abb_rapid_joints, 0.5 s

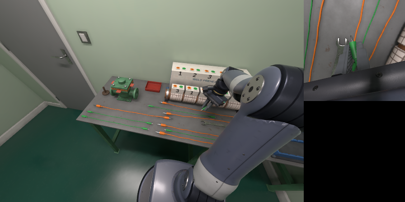R joints 14 26 84 8 78 40, 461 -69 964, -10 16 -98, 83 56 1, 11. Torso joints 429. Base. Head 12 48. Camera 18 170 1453, 65 14 -74, 21 -98 0
MoveAbsJ [14.0,25.6,84.2,7.7,78.2,39.7], vmax, fine, tool0;
g_MoveTo 11.1;
Set_torso [429.0];
Set_base [0.0,0.0,0.0];
Set_head [12.0,48.0];

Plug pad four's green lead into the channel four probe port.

MoveAbsJ [14.4,19.0,83.1,-4.0,71.3,31.2], vmax, fine, tool0;
g_MoveTo 0.0;
Set_base [0.1,0.0,0.0];
